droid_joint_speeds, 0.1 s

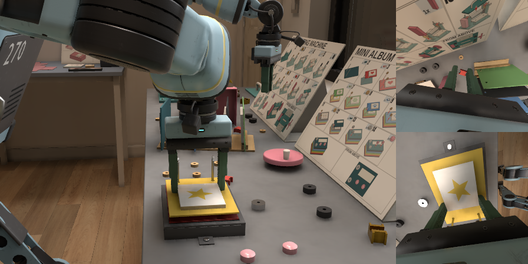R joints 108 36 -104 112 -104 75 -13, 431 -139 50, 1 0 -100, -100 -3 -1, 73. L joints 124 26 -128 43 -59 73 160, 670 351 136, 0 0 -100, -50 -87 0, 22. Torso joints 416. Base. Camera 374 -842 348, 8 96 -27, 100 -8 0

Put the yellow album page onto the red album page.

[-0.01, 0.00, 0.00, 0.00, -0.01, -0.01, 0.00, 0.21, 0.01, 0.01, 0.00, 0.02, 0.00, 0.00, 0.01, 0.69, 0.000, 0.000, 0.000, 0.00]
